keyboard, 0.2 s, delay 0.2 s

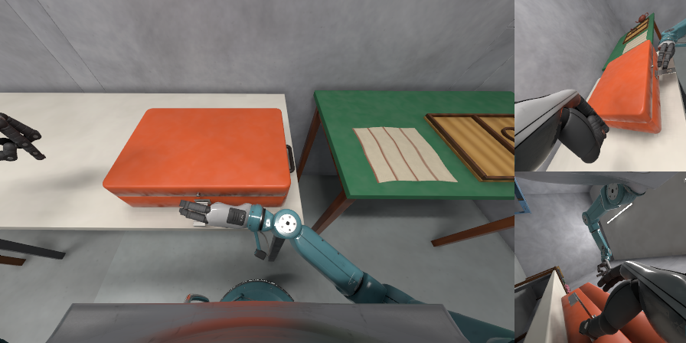R -152 422 176, -80 46 37, -56 -81 -19, 68, tips 15 5 124, 21 88 125, 4 89 125. L -471 277 240, 12 98 12, -69 17 -71, 0, tips 21 -45 81, 17 -48 125, 6 -43 75. Base. Head 0 54. Camera 492, 0 81 58, 100 0 0

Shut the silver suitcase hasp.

R> a4 r2 x1
